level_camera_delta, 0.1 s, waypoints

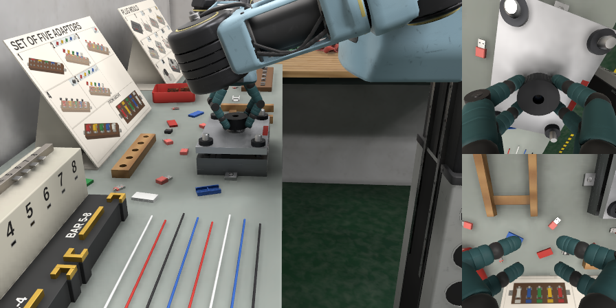R -64 264 1150, 1 100 -1, -10 0 -99, 37, tips 19 -26 111, 19 26 111, -19 26 111, -19 -26 111. L 5 308 922, 0 100 -1, 98 1 19, 32, tips 20 23 130, 19 -25 130, -19 -24 131, -19 23 131. Base. Camera 392, -1 39 92, 100 2 0

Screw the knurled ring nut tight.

R501500499500500500499t500500500i500500501m500500500r500500500 L500500501500600500485t499480492i500535484m500533484r500466483 B500500500
